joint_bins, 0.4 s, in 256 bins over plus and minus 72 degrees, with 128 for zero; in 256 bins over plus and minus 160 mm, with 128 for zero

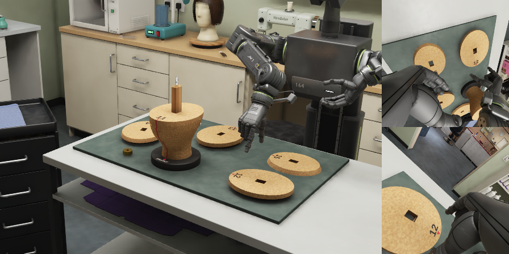R joints 108 -1 -115 58 85 -59 65, 660 51 991, -1 0 -100, 100 0 -1, 51, tips 12 -5 105, 13 81 106, 5 36 63, -8 34 55, -18 33 50. L joints 127 77 -111 122 -59 48 -20, 478 179 1130, 50 -86 0, 0 0 100, 45, tips 12 -11 105, 18 -68 105, 4 -68 105, -11 -68 103, -23 -71 92. Torso joints 673. Base. Camera 1923 733 1591, -76 -54 -36, -59 81 2

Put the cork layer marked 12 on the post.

123 127 135 124 121 124 126 162 128 128 128 128 128 128 128 128 128 128 128 128 128 128 128 128 128 128 128 128 128 128 143 128 128 128 128 128 128 128 128 128 128 128 128 128 128 128 128 128 128 128
